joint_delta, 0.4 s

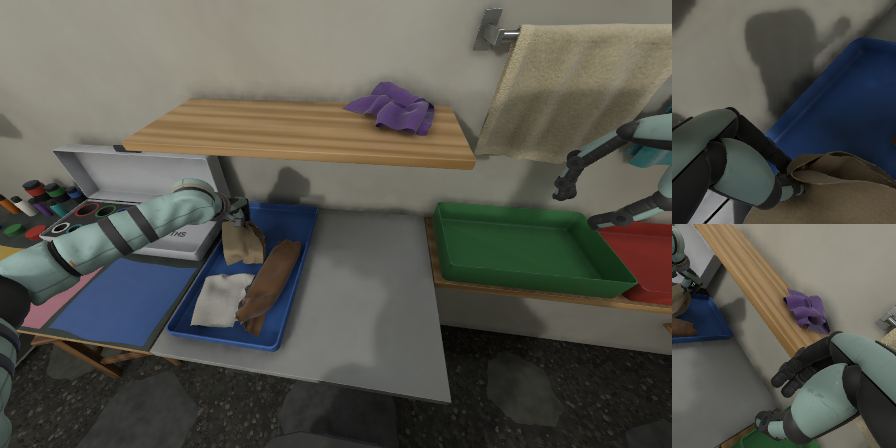R joints 62 94 -6 132 130 -84 64, 385 -198 383, 7 23 -97, 87 47 17, 24, tips 13 21 104, 18 58 105, 3 58 105. L joints 50 69 -43 97 67 -63 61, 597 337 76, 7 0 -100, -100 0 -7, 0, tips 11 -31 104, 14 -42 105, 6 -38 53. Torso joints 203. Base. Head 9 36. Camera 171 13 546, 69 12 -71, 15 -99 -3

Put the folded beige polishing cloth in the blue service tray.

R499500500500500500500499t500500500i500501500m500500500 L552435475378544489424500t506470485i506528483m500500500 B500500500 E500500
